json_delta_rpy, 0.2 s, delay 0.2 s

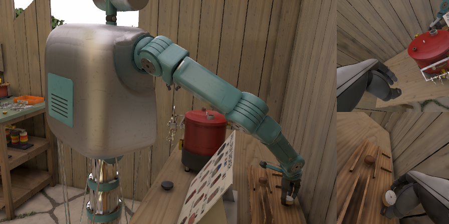R 445 -553 839, 0 0 -100, 100 -1 0, 55, tips 15 12 124, 21 81 125, 4 82 125. L 472 96 1144, 2 -2 -100, -79 62 -3, 21, tips 15 -29 125, 21 -64 125, 4 -65 125. Base. Camera -530 -832 1401, 70 66 -27, 70 -71 6

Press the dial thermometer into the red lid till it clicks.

{"right": {"grip": 0.38, "thumb": {"thumb_x": 0.0, "thumb_y": 6.2, "thumb_z": -1.4}, "index": {"index_x": 0.0, "index_y": -4.0, "index_z": -0.9}, "middle": {"middle_x": 0.0, "middle_y": -1.7, "middle_z": -0.9}}}
